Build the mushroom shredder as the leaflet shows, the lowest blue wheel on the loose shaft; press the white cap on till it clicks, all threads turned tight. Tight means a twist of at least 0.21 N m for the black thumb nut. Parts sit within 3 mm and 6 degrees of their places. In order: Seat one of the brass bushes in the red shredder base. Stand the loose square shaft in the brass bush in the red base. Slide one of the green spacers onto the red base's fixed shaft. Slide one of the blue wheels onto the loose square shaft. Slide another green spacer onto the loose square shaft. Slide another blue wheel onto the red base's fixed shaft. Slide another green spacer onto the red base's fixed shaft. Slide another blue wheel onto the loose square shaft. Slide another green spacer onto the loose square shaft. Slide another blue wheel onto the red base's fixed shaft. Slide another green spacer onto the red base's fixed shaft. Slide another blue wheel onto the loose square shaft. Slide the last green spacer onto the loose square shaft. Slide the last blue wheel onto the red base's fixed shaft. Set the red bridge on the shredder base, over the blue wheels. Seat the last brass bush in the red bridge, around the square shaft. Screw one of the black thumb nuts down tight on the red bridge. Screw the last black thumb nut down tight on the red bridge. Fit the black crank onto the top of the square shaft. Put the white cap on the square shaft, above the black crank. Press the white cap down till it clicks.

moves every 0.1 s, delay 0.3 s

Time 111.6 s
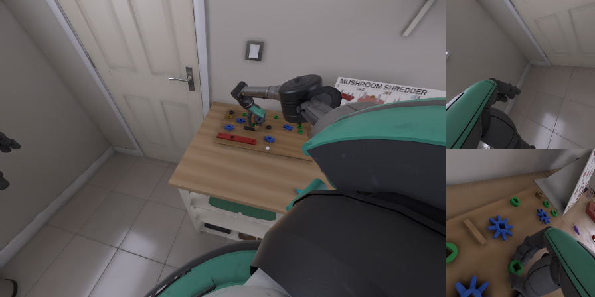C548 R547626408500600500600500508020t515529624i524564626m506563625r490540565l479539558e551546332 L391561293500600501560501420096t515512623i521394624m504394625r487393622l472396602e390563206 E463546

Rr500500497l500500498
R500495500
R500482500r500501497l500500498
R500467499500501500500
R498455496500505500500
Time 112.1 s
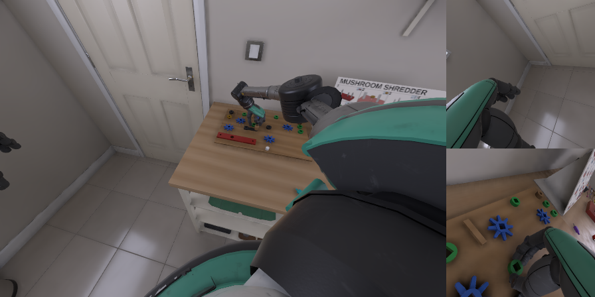C548 R547626408500600500600500508019t515529624i524564625m506563625r490540560l479539554e551546332 L391561293500600501560501420096t515512623i521394624m504394625r487393622l472396602e390563206 E463546

R494449492500508500500r499501499l500501499
R491446490499511500500
R491449490499512500500
R492457491499510500500r500501499l500501499
R494468493499508500500
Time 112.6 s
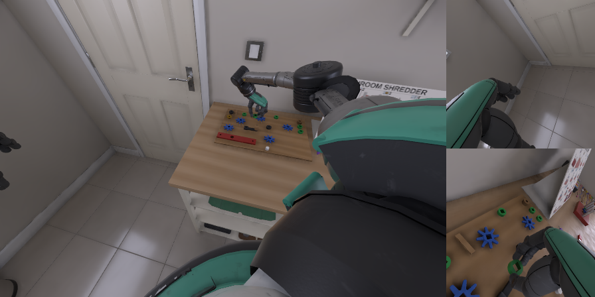C548 R546608407500600501600500502019t515529624i524564625m506563625r490541557l479540552e557537333 L391561293500600501560501420096t515512623i521394624m504394625r487393622l472396602e389563206 E463546

R497483496
Rr500502499
hold
R500500500
B499499498
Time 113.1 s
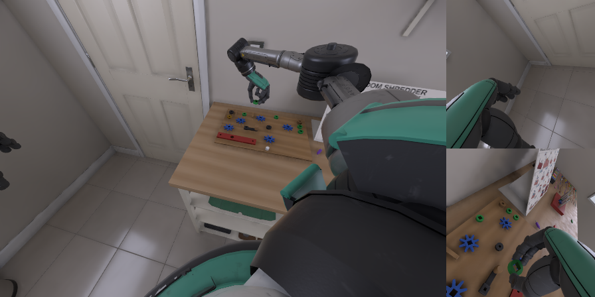C548 R542588403500600500599500486019t515529624i524564625m506563625r490542556l478541551e557530333 L391561293500600501560501420096t515512623i521394624m504394625r487393622l472396602e390563206 E463546

B495495488
B489488472
B482480456
B476475444
B472472436
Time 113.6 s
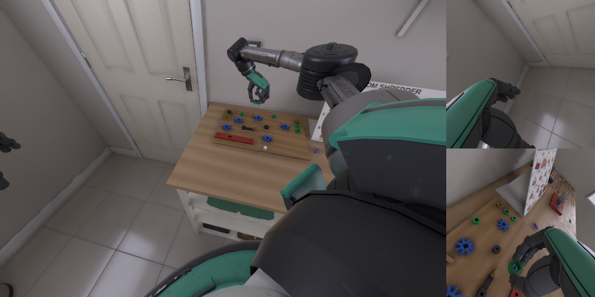C548 R542588403501600500599499486019t515529624i524564625m506563625r490543556l478541551e556530333 L391561293501600501560500420096t515512623i521394624m504394625r487393622l472396602e391563205 E463546

B471471434
B474473438
B478478446
B483483459
B490490476
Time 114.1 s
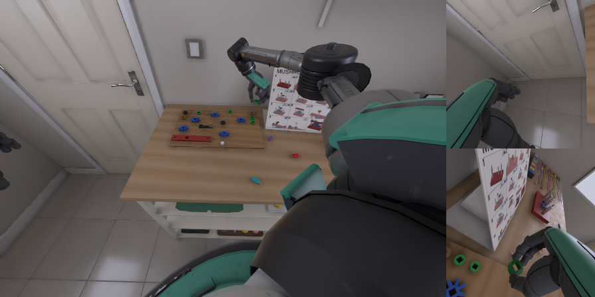C548 R542588403500600500599500486019t515529624i524564625m506563625r490543556l478541551e551530334 L391560293500600500560500420096t515512623i521394624m504394625r487393622l472396602e387563203 E463546

B496495489
B497492486
B494484471
B490475455
B486467443
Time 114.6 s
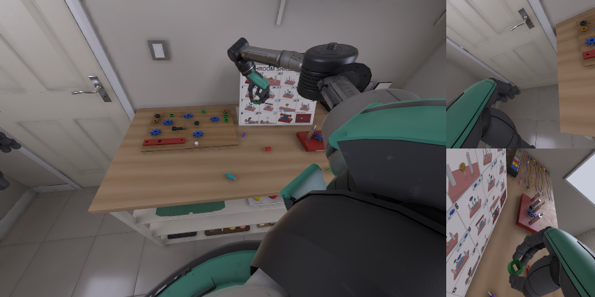C548 R542588403499600500599501486019t515529624i524564625m506563625r490543556l478541551e556530333 L391560293500600501560501420096t515512623i521394624m504394625r487393622l472396602e389563206 E463546

B483463436
B483463435
B485466439
B487471448
B491479461
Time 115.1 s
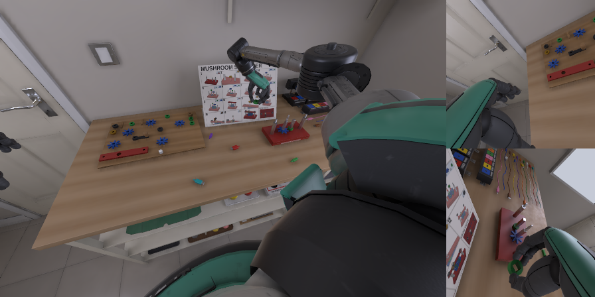C548 R542588403500600499599500486019t515529624i524564625m506563625r490543556l478541551e551530333 L391560293500600500560500420096t515512623i521394624m504394625r487393622l472396602e387563202 E463546

B495488478
hold
hold
hold
hold
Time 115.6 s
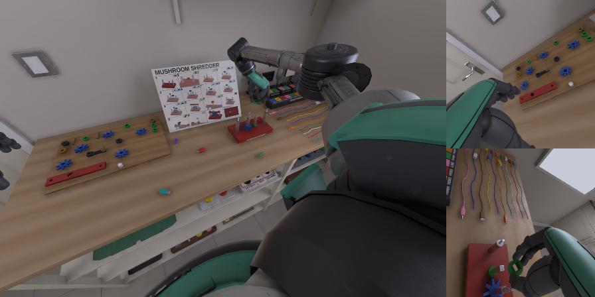C548 R542588403499600500599501486019t515529624i524564625m506563625r490543556l478541551e555530332 L391560293499600500560501420096t515512623i521394624m504394625r487393622l472396602e388563206 E463546

hold
hold
hold
hold
hold
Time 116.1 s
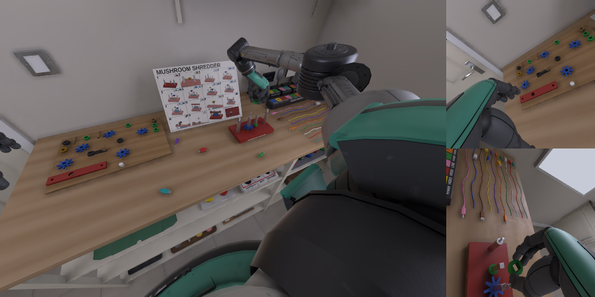C548 R542588403500600500599500486019t515529624i524564625m506563625r490543556l478541551e557530333 L391561293500600501560501420096t515512623i521394624m504394625r487393622l472396602e389563206 E463546

R496502496500504500500
R492504492500509500500
R489503488500513500500
R488503487500514500500
R490509490500511500500
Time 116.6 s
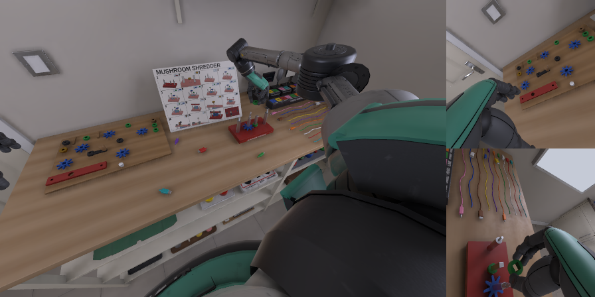C548 R541588402500600500598500481019t515529624i524564625m506563625r490543556l478541551e557530333 L391561293500600501560501420096t515512623i521394624m504394625r487393622l472396602e390563206 E463546

R494514494499507500500
R498511497
hold
R500500500
hold
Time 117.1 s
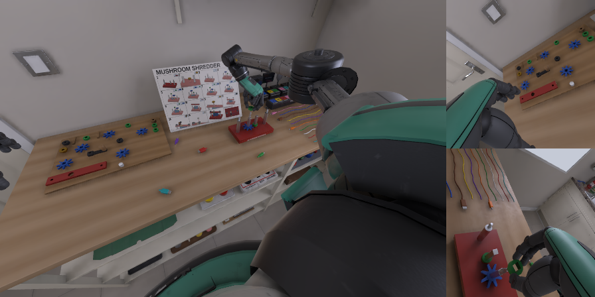C548 R536593397500600500593500463019t515529624i524564625m506563625r490543556l478541551e552533334 L391561293500600501560501420096t515512623i521394624m504394625r487393622l472396602e390563206 E463546

hold
R501501500500501500500
R501503501501502500500
R501507501501502500500
R501511500500502500500
R501514500
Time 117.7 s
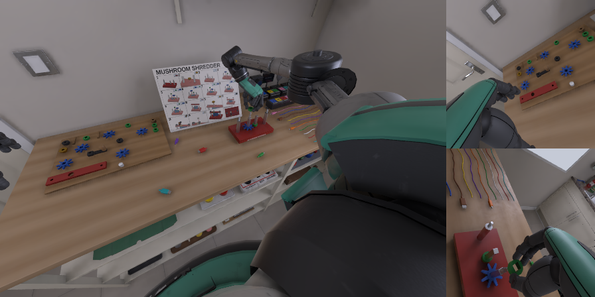C548 R536594397500600500593500463019t515529624i524564625m506563625r490543556l478541551e552533334 L391561293500600501560501420096t515512623i521394624m504394625r487393622l472396602e390563206 E463546

R500517500
R500517500
R500514500
R500511500
R500508500t502508498i499495499m500496498l500501500
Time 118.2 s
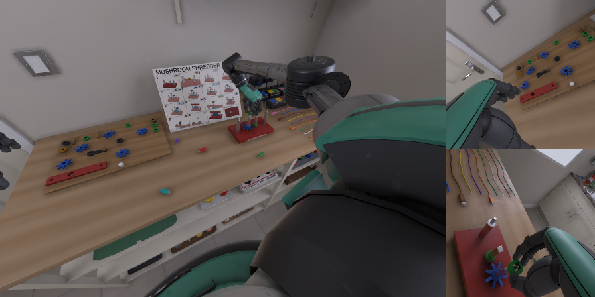C548 R537600397500600500592500460019t515529624i524564625m506563625r490543556l478541551e550536334 L391561293500600501560501420096t515512623i521394624m504394625r487393622l472396602e390563206 E463546

hold
hold
hold
R500501500501500499500
R500502499502499498500
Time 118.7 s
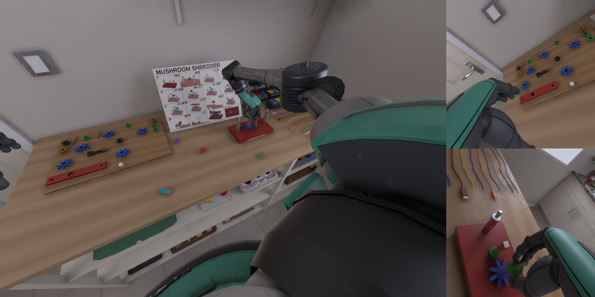C548 R537606397500600500592500460019t516529624i524564626m506562625r490543556l478542551e549539334 L391561293500600501560501420096t515512623i521394624m504394625r487393622l472396602e390563206 E463546

R500505499
R500508500501499499500
R500515500
R500520500
R500521500t500508499
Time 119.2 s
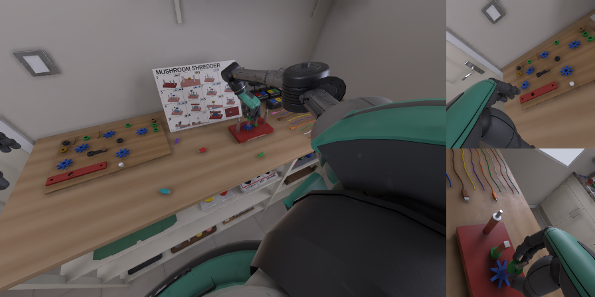C548 R537607397502600502592499461019t516529624i524564626m506562625r490544556l478542551e549539333 L391561293500600501560501420096t515512623i521394624m504394625r487393622l472396602e390563206 E463546

R500517500
R500510499
hold
hold
hold
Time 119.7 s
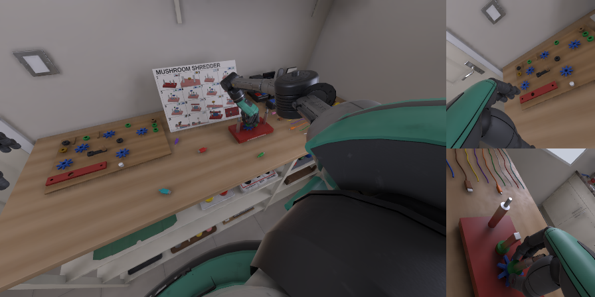C548 R537617397502600502592499462019t515528625i524563626m506562625r490544556l478542551e546544333 L391561293500600501560501420096t515512623i521394624m504394625r487393622l472396602e390563206 E463546

hold
R500499500t500508498i500496499m500497499
R500498500t500504499i500498499m500499499
R500497500t500499500i500501500m500501500
R500495500
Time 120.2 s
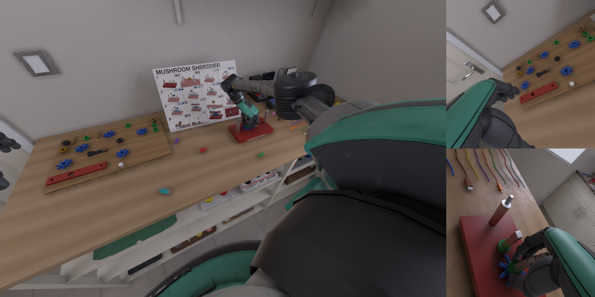C548 R537617397502600502592499462019t515528625i524563626m506562625r490544556l478542551e546544333 L391561293500600501560501420096t515512623i521394624m504394625r487393622l472396602e390563206 E463546

R501487500t500498500i499502500m500502500
R501477500t500498500i500502500m500502500
R500464500499500501500t500496500i500504500m500504500
R499455500498499501500t500492500i500509500m500509501r500498504l501498503
R495455499498496501500t500488500i500513500m500514501r500499503l501497504
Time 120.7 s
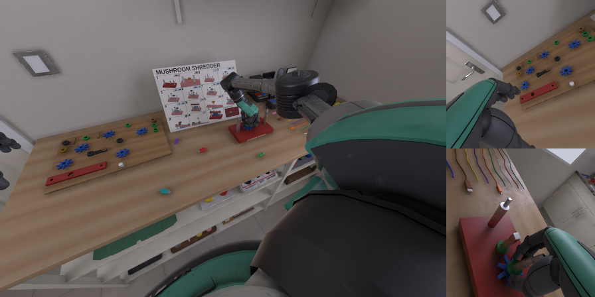C548 R537615397502600502592499462023t515527625i524565626m506564625r490544556l478542551e547543333 L391561293500600501560500420096t515512623i521394624m504394625r487393622l472396602e390563206 E463546

R489461499499492501500t500486499i500515499m500516500r500498506l500499503
R481478499499488501500i500511500r500499503l500500502
R476494499500484500500t500494500m500506500l500500502
R474501499500483500500m500502500r500500502
R474502500500483500500l500500502
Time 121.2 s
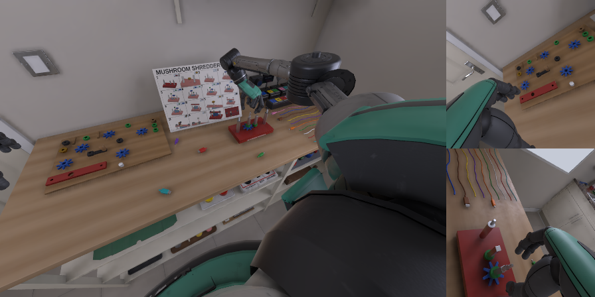C548 R534593397500600501595500468050t515514625i524579626m506579626r490542560l478540554e552533334 L391561293500600501560501420096t515512623i521394624m504394625r487393622l472396602e390563206 E463546

R478502499500486500500r500500502
R484501499500489500500r500500502l501500502
R491500500500494500500r500500502
hold
Rr500499501l500500501
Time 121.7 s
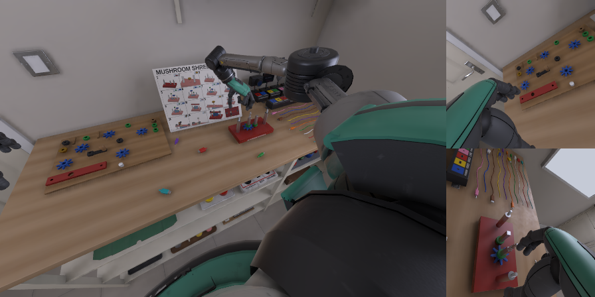C548 R521592397500600500600500496062t515508625i524585626m506585625r490541563l478540557e549532334 L391561293500600501560500420096t515512623i521394624m504394625r487393622l472396602e390563206 E463546

Rr500499501
Rl500499501
hold
B500499503
B499498513
B498497528
B497495543
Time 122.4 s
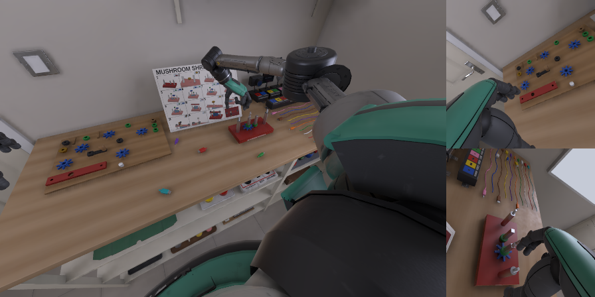C548 R519592397500600500600500502062t515508625i524585626m506585625r490540566l478539560e548532334 L391561293500600501560501420096t515512623i521394624m504394625r487393622l472396602e390563206 E463546

B497494554
B496493563
B496492569
B496491573
B496491572
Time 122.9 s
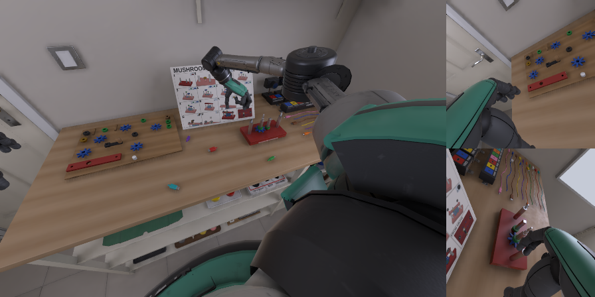C548 R519592397500600500600500502062t515508625i524585626m506585625r490540566l478539560e548532334 L391561293500600501560500420096t515512623i521394624m504394625r487393622l472396602e390563206 E463546

B496492568
B496493562
B497494552
B498495540
B498497526
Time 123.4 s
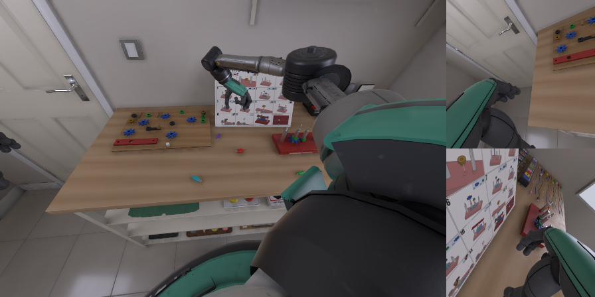C548 R519592397500600500600500502062t515508625i524585626m506585625r490540566l478539560e548532334 L391561293500600501560501420096t515512623i521394624m504394625r487393622l472396602e389563206 E463546

B499499512
hold
hold
hold
hold
